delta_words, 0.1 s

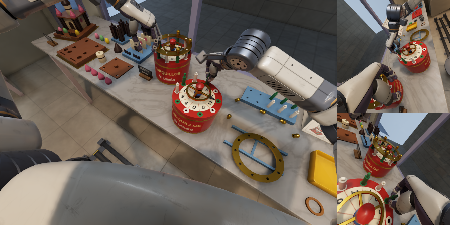R 162 372 412, -1 100 7, -9 -7 99, 2, tips 15 35 124, 16 58 125, 6 45 63, -10 43 56, -22 42 51. L -81 275 466, -1 100 0, -100 -1 0, 33, tips 15 -22 125, 24 -71 126, 6 -71 125, -10 -40 66, -21 -39 60. Camera 550, 0 84 55, 100 0 0

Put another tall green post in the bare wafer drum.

R up 2 close 2t500501500i500499500m500500500r500500500l501499500 L right 0 close 1t500500500i500500500m500500500r500500500l500500500
